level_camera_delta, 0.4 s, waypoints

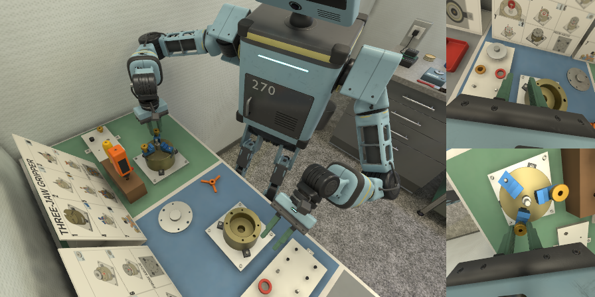R -233 635 673, 1 100 0, -78 1 -62, 24. L 163 620 243, -57 64 -51, -67 0 74, 32. Base. Camera 771, 4 73 68, 100 -5 0

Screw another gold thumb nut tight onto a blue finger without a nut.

R500499500500496500515 L501500500 B500500500
